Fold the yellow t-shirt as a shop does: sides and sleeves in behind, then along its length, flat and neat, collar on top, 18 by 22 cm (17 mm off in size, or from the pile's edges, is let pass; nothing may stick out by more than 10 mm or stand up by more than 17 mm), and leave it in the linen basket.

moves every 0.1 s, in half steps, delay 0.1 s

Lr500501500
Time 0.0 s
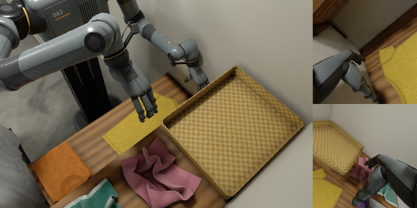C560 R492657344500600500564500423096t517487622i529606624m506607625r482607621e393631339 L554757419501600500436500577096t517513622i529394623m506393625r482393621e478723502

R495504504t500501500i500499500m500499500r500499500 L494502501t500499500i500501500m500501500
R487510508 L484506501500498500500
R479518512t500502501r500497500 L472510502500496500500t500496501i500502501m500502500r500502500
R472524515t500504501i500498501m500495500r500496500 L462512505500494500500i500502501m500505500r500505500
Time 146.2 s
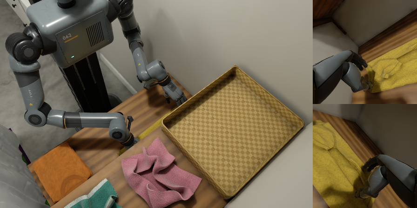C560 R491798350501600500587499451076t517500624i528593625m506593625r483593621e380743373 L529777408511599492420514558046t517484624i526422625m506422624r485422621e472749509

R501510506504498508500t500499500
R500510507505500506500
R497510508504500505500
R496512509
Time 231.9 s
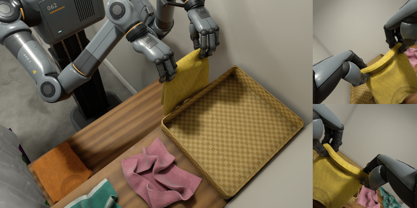C560 R517653359531591471561458433003t518537623i524557625m506557625r487549621e426679361 L544653381512590458454543578003t518462623i524443625m506442625r487449621e513700456

B535500500
B527500500
B518500500
B508500500
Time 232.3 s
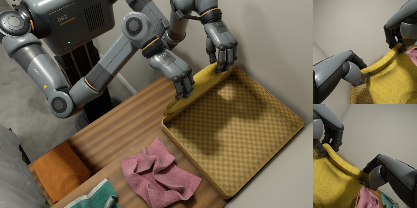C560 R526653348531591471561458433003t518537623i524557625m506557625r487549621e433679351 L553653370512590458454543578003t518462623i524443625m506442625r487449621e520700446

hold
hold
B500500500
hold
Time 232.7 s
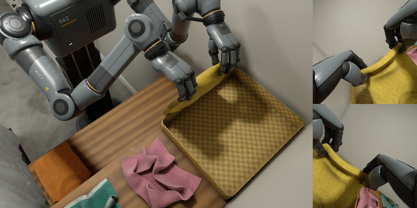C560 R526652348531590471561457433003t518537623i524557625m506557625r487549621e434679351 L553652370513590458454543578003t518462623i524443625m506442625r487449621e521700446

hold
hold
hold
hold
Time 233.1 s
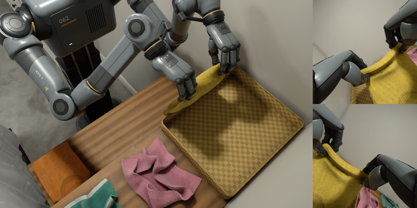C560 R527653347531591471561458433003t518537623i524557625m506557625r487549621e434679351 L553653370512590458454543578003t518462623i524443625m506442625r487449621e521700446

hold
hold
hold
hold
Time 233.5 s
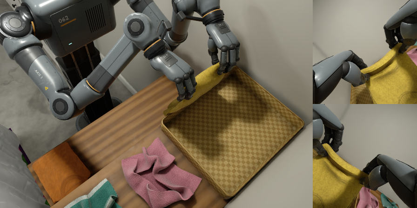C560 R526652348531590471561457433003t518537623i524557625m506557625r487549621e434679351 L553652370513590458454543578003t518462623i524443625m506442625r487449621e521700446

hold
hold
hold
hold
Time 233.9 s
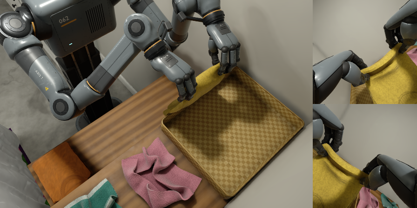C560 R526653348531590471561458433003t518537623i524557625m506557625r487549621e434679351 L553652370513590458454543578003t518462623i524443625m506442625r487449621e521700446

hold
hold
hold
R502500501500498500500 L498500499
L496498499500502500500
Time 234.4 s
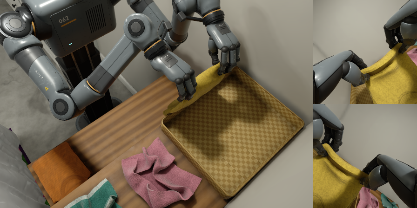C560 R526653348531591471561458433003t518537623i524557625m506557625r487549621e434679351 L553652370512590458454543578003t518462623i524443625m506442625r487449621e521700446

R502498504500496500500 L495498496
R504498505500494500500 L495500496500504500500
R505500506500492500500 L494500495500504500500
R508500506501490498500 L492498494500504500500
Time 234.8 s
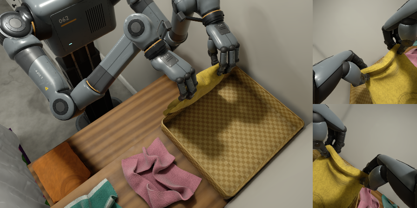C560 R527652348532591472564458436003t518537623i524557625m506557625r487549621e434679351 L552652369512590458456543579003t518462623i524443625m506442625r487449621e521700445

R508498506501490498500 L490498493501506498500
R507498507500488500500 L490498493501506498500
R509498509500488500500 L490498493500506500500
R509498509501488498500 L490500493500506500500
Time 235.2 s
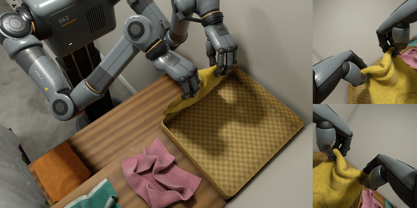C560 R529652350534591475569458441003t518537623i524557625m506557625r487549621e433680351 L550652368511590458459543581003t518462623i524443625m506442625r487449621e521699445

R509498509501488498500 L492500494500506500500
R509498509501490498500 L492498494500506500500
R508500506500490500500 L492498494500506500500
R508500506502490501500 L492498494500506500500
